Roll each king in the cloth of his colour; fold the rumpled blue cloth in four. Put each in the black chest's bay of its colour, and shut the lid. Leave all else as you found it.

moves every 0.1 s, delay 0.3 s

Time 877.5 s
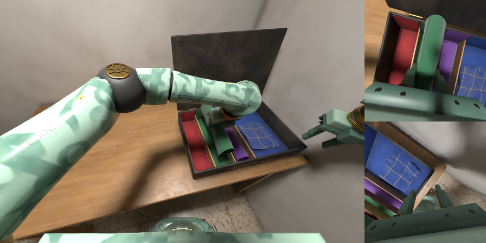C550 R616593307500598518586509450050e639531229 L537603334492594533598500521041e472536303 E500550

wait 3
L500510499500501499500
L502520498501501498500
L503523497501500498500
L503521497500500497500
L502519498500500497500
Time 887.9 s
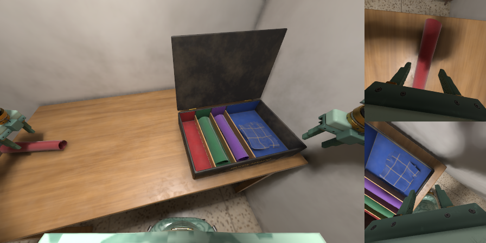C550 R616593307500598518586509450050e639531229 L330615324482598499494500600070e368539262 E500550

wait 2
L498510500
L496519499
L496521499
L496519499
L497517500
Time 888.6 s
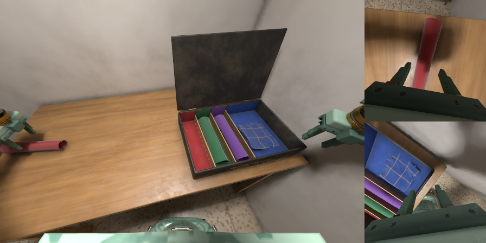C550 R616593307500598518586509450050e639531229 L329618324482598499494500600070e368539263 E500550

L497515500
L497514500500501499500
L498512499
L499507499500500500500
hold
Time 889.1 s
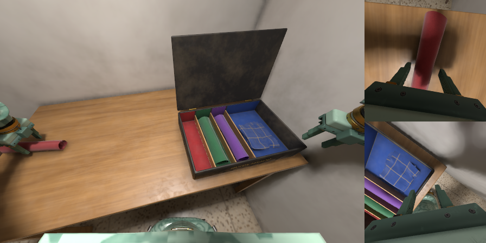C550 R616593307500598518586509450050e639531229 L327628324482598499494500600070e371544267 E500550

hold
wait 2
L500499500500500500497
hold
L500500500500500500497
L500500500500500500497
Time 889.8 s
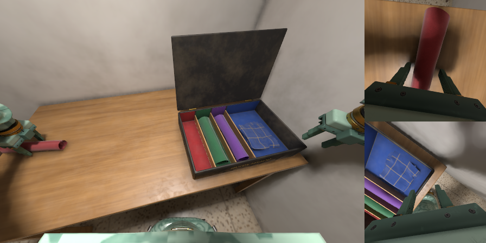C550 R616593307500598518586509450050e639531229 L327630324483598499495500600070e372547269 E500550

L500500500500500500497
L500499499500500500497
L500499499500500500497
L500499499500500500497
L500500500500500500497
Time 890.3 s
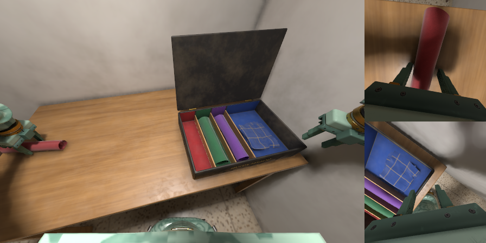C550 R616593307500598518586509450050e639531229 L327630324483598499495500600061e372547269 E500550

L500500500500500500497
L500500500501500500497
L500499500501500500497
L500499499500500500497
L500499500500500500497
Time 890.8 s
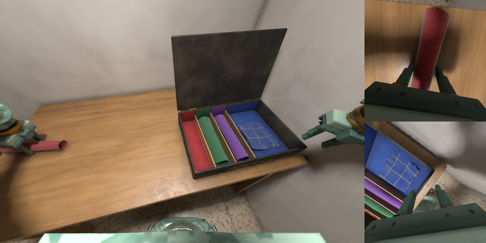C550 R616593307500598518586509450050e639531229 L327630324483598499495500600055e372547269 E500550

L500500500500500500497
L500500500500500500497
L500500500500500500497
L500499500500500500497
L500499499500500500497
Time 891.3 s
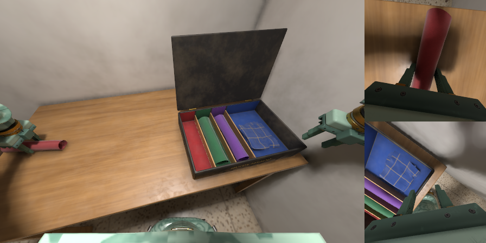C550 R616593307500598518586509450050e639531229 L327630324483598499494500600046e372547269 E500550

L500499499500500500497
hold
L500500500500500500497
hold
L500499500500500500497
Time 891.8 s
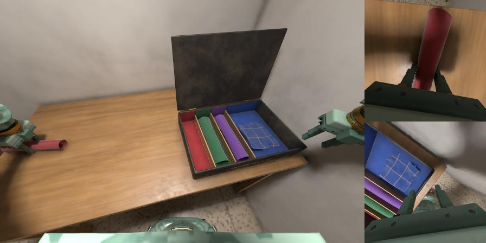C550 R616593307500598518586509450050e639531229 L327630324483598499495500600042e372547269 E500550

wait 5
L501496499
L501492499
L502488499
L503487499
L504485499
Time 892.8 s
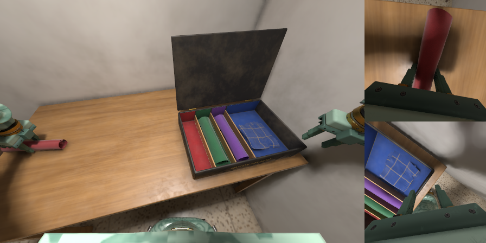C550 R616593307500598518586509450050e639531229 L327630324483599499494500600042e372546268 E500550

L505484499
L510482498500502500500
L516479498500503500500
L523476496500504500500e492485479
L529476495500504500500e492488480
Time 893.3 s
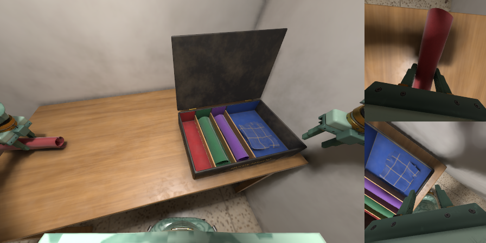C550 R616593307500598518586509450050e639531229 L329622323483598499495500600042e368541263 E500550

L534477495500504500500
L536480496500504500500
L535483497499507500500
L535486497499509499500
L537488498499511499500
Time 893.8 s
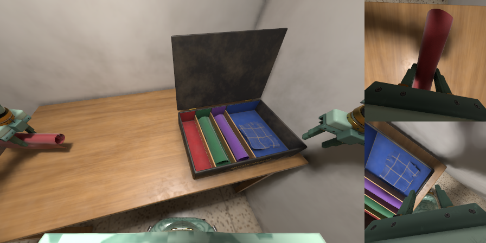C550 R616592307500598517586509450050e639531229 L342611322482598501501499600042e365537253 E500550

L538490499500511499500
L539490499500511500500
L541490499500511500500
L542491500499511499500
L542492500499511499500
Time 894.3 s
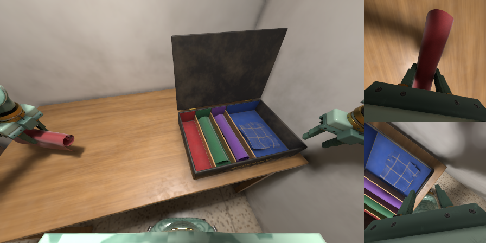C550 R616592307500598518586509450050e639531229 L361604320483598504518500598042e364536248 E500550

L543492500500511500500
L543493499500511500500
L544494499500511499500e505491517
L544494500500512499500
L543493500500513499500
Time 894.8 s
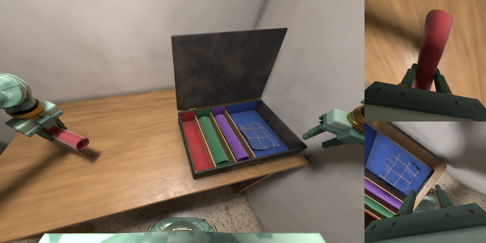C550 R616592307500598517586509450050e639531229 L383599320483598507537500593042e364535251 E500550

L543494500499513500500
L545494500499514500500
L546494500500514499500
L545495500500514499500
L546495500500514499500e518487529
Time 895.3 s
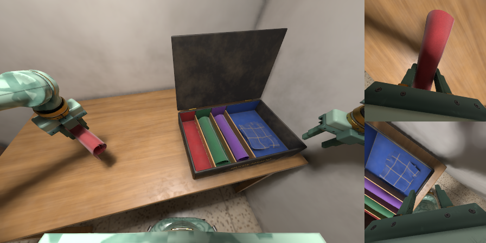C550 R616593307500598517586509450050e639531229 L406596320485598510557500582042e368531261 E500550

L547495500500514500500
L548495500500514500500
L548497500500514499500
L545497500500514499500
L528498500
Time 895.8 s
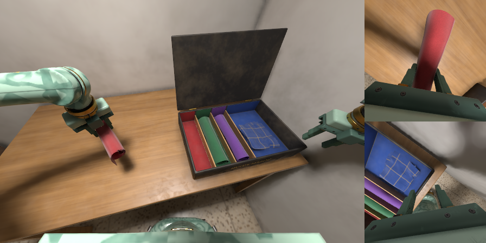C550 R616593307500598517586509450050e639531229 L431594320488598513576500565042e377525276 E500550

L510498500500503500500
L500499500
hold
L500500500500500499500
hold
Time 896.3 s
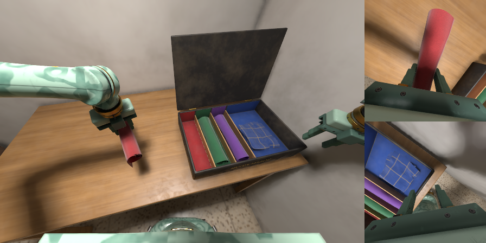C550 R616593307500598517586509450050e639531229 L448593320491598515586501550042e387522287 E500550

L499499499
hold
hold
hold
hold
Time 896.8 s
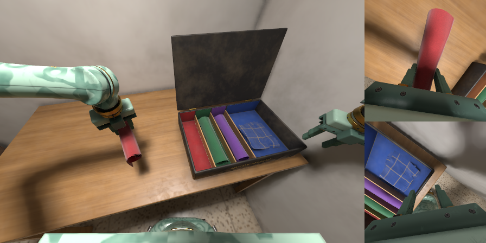C550 R616593307500598518586509450050e639531229 L448593320492599515587500550042e387522287 E500550

hold
hold
hold
hold
hold
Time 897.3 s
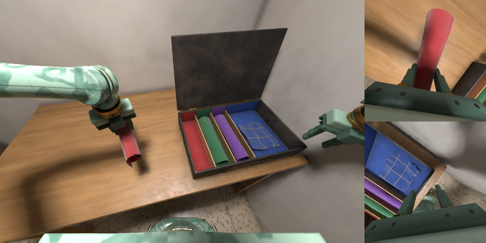C550 R616593307500598518586509450050e639531229 L448593320492599515587500550042e387522287 E500550

hold
hold
hold
hold
hold
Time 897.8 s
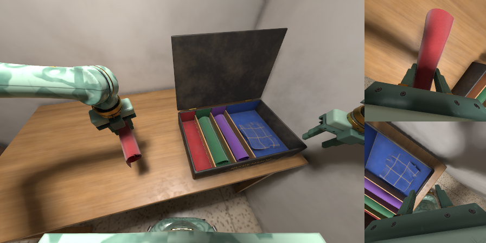C550 R616593307500598518586509450050e639531229 L448593320492599515587500550042e387522287 E500550

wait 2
L516499500500503500500
L532499501500506500500
L540500502500507500500
L540500502500507500500
L539500502500507500500
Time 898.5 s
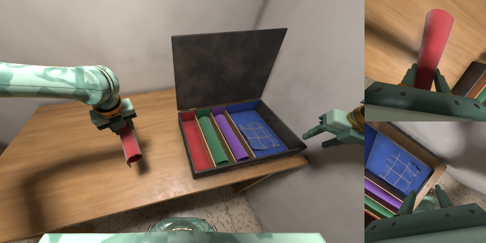C550 R616592307500598518586509450050e639531229 L450593320492599515587500549042e389522289 E500550

L538499502501507500500
L538499503501507500500
L538500504500507499500
L537501504500508499500
L537500504500507499500
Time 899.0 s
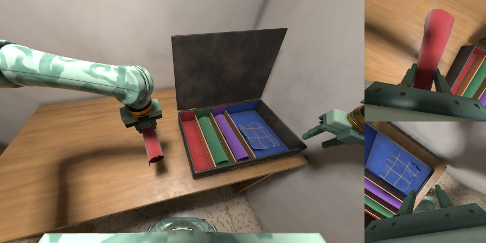C550 R616592307500598517586509450050e639531229 L471593321493598516593501537042e406521300 E500550

L539500505500505500500
L542501506500504500500
L543503507
L540503507501502499500
L534504506501502499500
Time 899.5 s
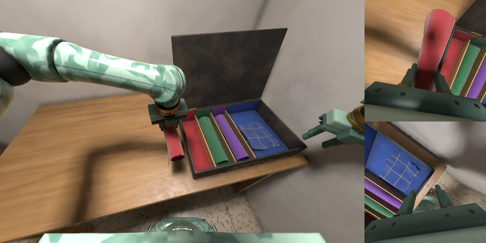C550 R616592307500598517586509450050e639531229 L491593323495599516597500526042e425522307 E500550

L528505505501503499500
L521506504
L514507503
L509509502500500500500
L507511502
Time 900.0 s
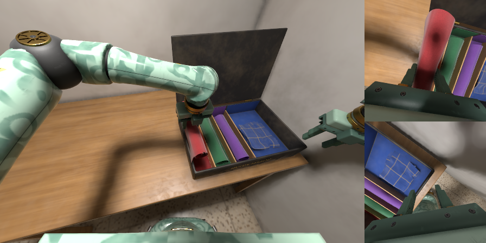C550 R616593307500598517586509450050e639531229 L512596327496598517598500521042e445527309 E500550

L506512501
L504512501
L502508500
hold
hold
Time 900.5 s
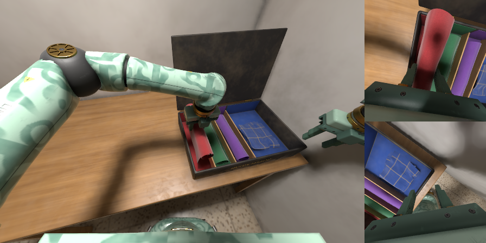C550 R616593307500598518586509450050e639531229 L517601328496598517598500521042e449530309 E500550

hold
hold
hold
L499498499
hold
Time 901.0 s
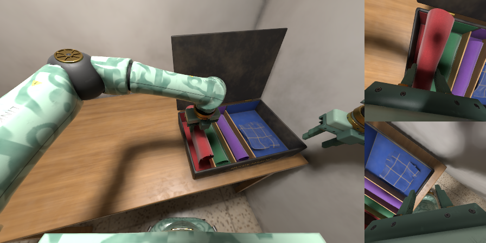C550 R616593307500598518586509450050e639531229 L517603328496598517598500521042e450532309 E500550

hold
hold
L501512499500499500500
L501523499e505512500
L501526499500499500500
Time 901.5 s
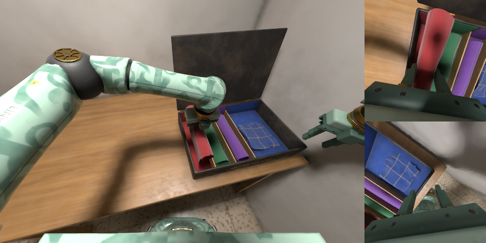C550 R616593307500598518586509450050e639531229 L517603328496598517598500521042e450532309 E500550

L501523499
L501521499
L500517500
L500514499
L500511499
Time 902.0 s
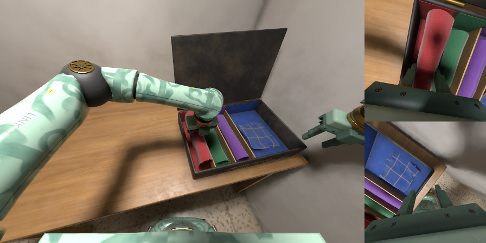C550 R616593307500598518586509450050e639531229 L517614328496599517597500522042e452538309 E500550

L499508499
L498505500
L497504499
L497503499
L497503499
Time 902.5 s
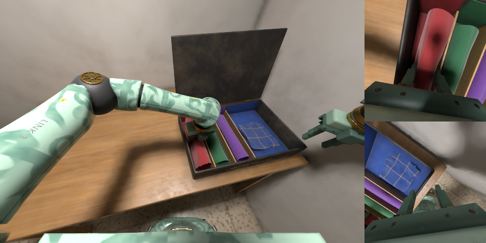C550 R616593307500598518586509450050e639531229 L517621328496598517597500522042e452543309 E500550

L497504499
L498504499
L498504499
L499505500
L500505500
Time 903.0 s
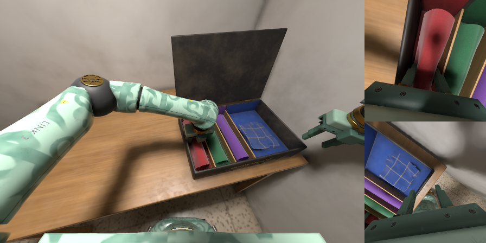C550 R616593307500598518586509450050e639531229 L516623328496598517597500522042e452544309 E500550

L501505500
L501505500
L501503499
L500501499
hold
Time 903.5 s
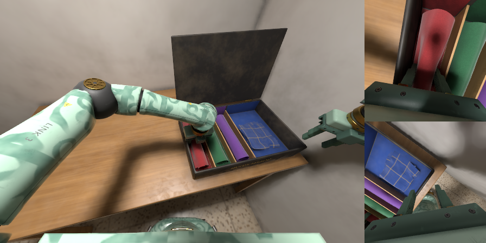C550 R616593307500598518586509450050e639531229 L516626328496598517597500522042e452546309 E500550

hold
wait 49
L501499500500499500507
hold
L501500500
hold
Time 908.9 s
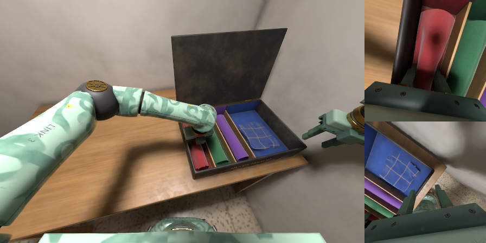C550 R616593307500598518586509450050e639531229 L516628328496598517597500523048e452547308 E500550

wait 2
L501495499
L501491498
L502487498
L501485497
L500482496
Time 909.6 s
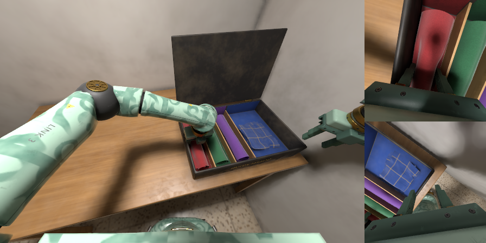C550 R616593307500598518586509450050e639531229 L516627328496599517597500523049e452547308 E500550

L500479496
L501477495
L501476496
L499478497
L498481497
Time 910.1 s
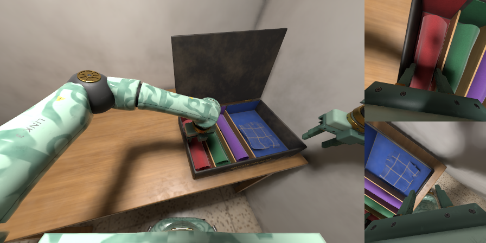C550 R616593307500598518586509450050e639531229 L517619326496598517597500523049e452541309 E500550

L497482497
L497484497
L498490498
hold
hold
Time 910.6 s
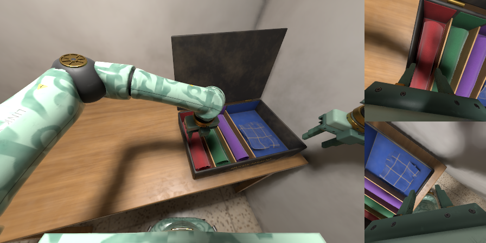C550 R616593307500598518586509450050e639531229 L516607324496598517597500523049e450533309 E500550

hold
R500498499 L500498499
R500494499e500494499 L500494499e500494498
R500488499e500488499 L500488499501500500500e500489496
R500482499e500484499 L500483499e499486495
R499478499501500500500e500483499 L500478499e499483494
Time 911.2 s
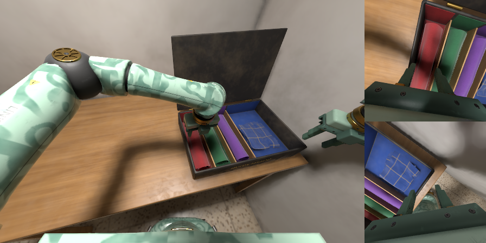C550 R616593307500598517586509450050e639531229 L516605324496599517597500523049e449531309 E500550

R499474500e500482499 L499474500e498480493
R500472500e500481499 L500473500e499479493
R500476499e500483500 L500476499e499481494
R500481499e500486500 L500481499e500483495
R500483500e500488500 L500482500e499484495
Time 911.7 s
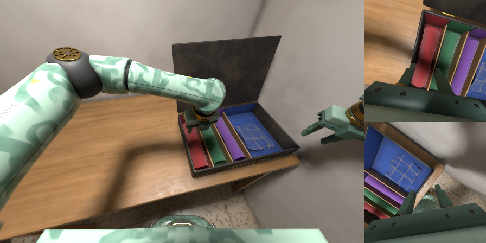C550 R616591311500598518586509450050e639530232 L516603328496598518597500523049e449531310 E500550

R499482500e500488500 L500482500e500485495
R500479500e500486500 L500479500e499483495
R500481499e500487500 L500482499e500484495
R499482500e500487500 L499481499e500483495
R500479500e500485501 L500479500e500481495
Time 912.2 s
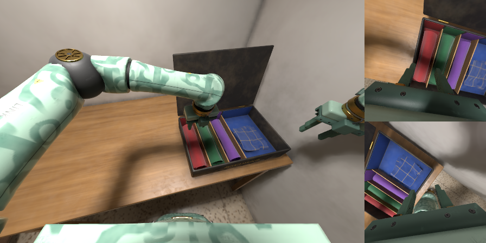C550 R616590315500598518586509450050e639533236 L516603332496598518597500523049e449532311 E500550

R500480499e500485501 L500480500e500483496
R499481499e500486501 L500482499e500485496
R500481500e500486501 L499481500e499484496
R500480500500500500500e500486501 L499481500e500483496
R500480500e499486501 L500480500e500483496
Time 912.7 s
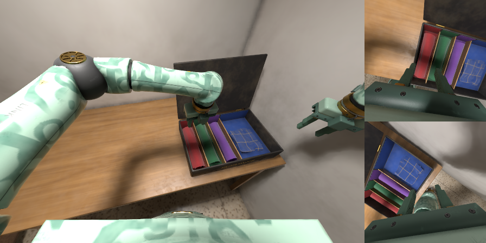C550 R616591318500598518586509450050e639537239 L516603335496598517597500523049e449534312 E500550

R500481500e499486501 L500480499e500484496
R500481500e499485501 L500480499e500484496
R499480499e499483501 L500480500e500483496
R499481499e499483501 L500482500e501484496
R500485500e499485501 L500486499e500488497
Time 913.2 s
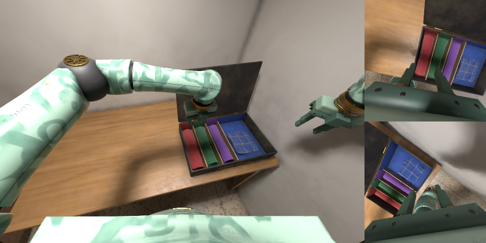C550 R616591320500598518586509450050e639540242 L516603337496598518597500523049e449536313 E500550

R500492500e499492501 L500491499
Re500497500 L500497500499500500500
R500499500499500500500
hold
hold
